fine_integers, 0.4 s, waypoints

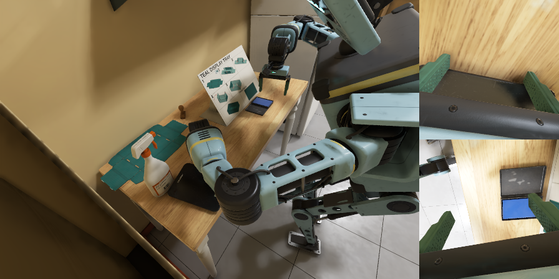R 361 -191 149, 0 0 -100, 100 -7 0, 110. L 532 255 21, 1 -2 -100, -100 -2 -1, 110. Base. Camera 247 677 658, 37 -62 -69, -90 -41 -12
36114,-19077,14886,23023,21367,-50,11000,53249,25510,2097,22395,-21878,286,10999,0,0,0

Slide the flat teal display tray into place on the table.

36144,-19075,14904,23017,21363,-63,11000,52574,31850,2050,21086,-23170,279,11000,0,0,0
